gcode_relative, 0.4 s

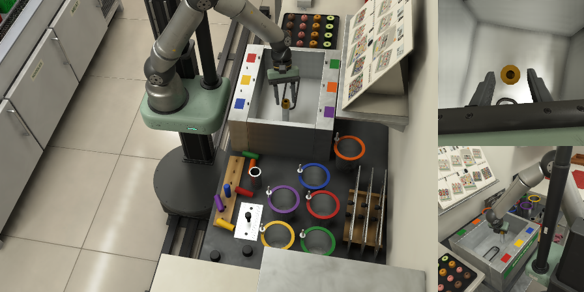R 16 456 156, 46 15 -88, 27 -96 -2, 48. Base. Camera 1207 606 1501, -56 -21 -80, -21 97 -11

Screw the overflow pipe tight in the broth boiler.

G91 G1 X-3.7 Y-1.5 Z19.4 A-1.4 B-0.3 C2.5 S47.6
